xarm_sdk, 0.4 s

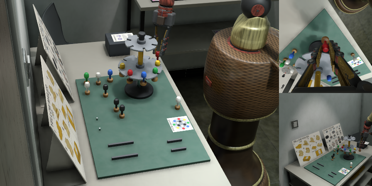R 426 -94 167, 17 20 -97, -75 66 1, 22. Base. Camera 1055 1434 1146, -27 -76 -60, -95 31 4
arm.set_servo_cartesian([426.1, -94.5, 167.1, 179.6, 14.9, -131.8])
arm.set_gripper_position(139)
base.move(0.0, 0.0, 0.0)

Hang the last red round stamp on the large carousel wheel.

arm.set_servo_cartesian([442.5, -98.9, 177.4, 179.3, 14.8, -131.2])
arm.set_gripper_position(115)
base.move(0.1, 0.1, 0.0)
